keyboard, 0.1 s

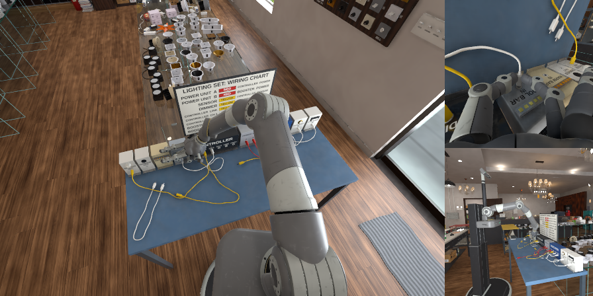R -209 916 585, -56 82 -11, -79 -57 -23, 5, tips 0 -14 175, 30 125 157, 0 14 177, -30 126 156. Base. Head 5 54. Camera 968, 0 81 59, 100 0 0

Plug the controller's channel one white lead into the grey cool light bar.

> w2 x5
